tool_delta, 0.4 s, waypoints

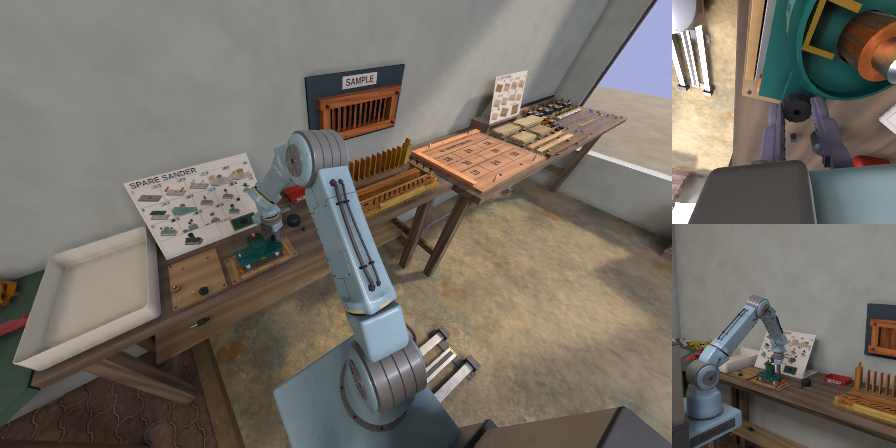R -220 611 560, 0 100 0, -88 0 48, 24. Base. Camera 686, 0 70 72, 100 0 0

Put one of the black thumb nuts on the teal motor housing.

R500500505500500500494
